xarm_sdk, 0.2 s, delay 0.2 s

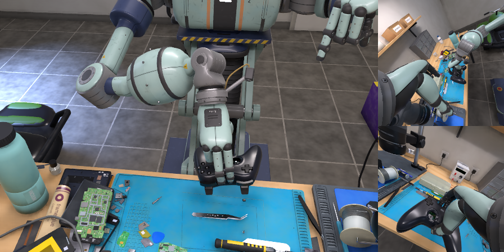R 553 28 848, 7 18 -98, 100 2 7, 57, tips 15 8 125, 23 80 125, 6 80 125, -10 43 56. L 477 217 1099, 0 0 -100, -57 82 0, 62, tips 15 5 125, 15 -99 126, 7 -44 74, -10 -41 66. Camera 1050 12 1388, -75 -10 -65, -12 99 -1
right.set_servo_cartesian([552.7, 28.2, 848.0, 175.7, -10.1, 91.8])
right.set_gripper_position(506)
right.move_thumb(15.3, 8.4, 124.6)
right.move_index(22.8, 80.5, 125.1)
right.move_middle(5.6, 80.5, 125.2)
right.move_ring(-10.3, 43.5, 55.9)
left.set_servo_cartesian([477.4, 216.8, 1098.8, -179.9, 0.2, -145.1])
left.set_gripper_position(547)
left.move_thumb(14.7, 5.2, 124.6)
left.move_index(15.0, -99.3, 125.7)
left.move_middle(6.5, -43.8, 74.1)
left.move_ring(-9.8, -40.6, 66.3)

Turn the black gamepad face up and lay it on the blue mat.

right.set_servo_cartesian([552.2, 37.3, 817.0, 173.9, -0.2, 89.1])
right.set_gripper_position(372)
right.move_thumb(19.1, 51.3, 114.6)
right.move_index(21.3, 58.5, 120.3)
right.move_middle(6.1, 60.3, 120.0)
right.move_ring(-10.2, 43.1, 55.9)
left.set_servo_cartesian([477.2, 216.9, 1098.8, -179.8, 0.2, -145.2])
left.set_gripper_position(545)
left.move_thumb(14.6, 5.3, 124.4)
left.move_index(15.0, -99.4, 125.9)
left.move_middle(6.5, -43.7, 74.1)
left.move_ring(-9.8, -40.6, 65.5)
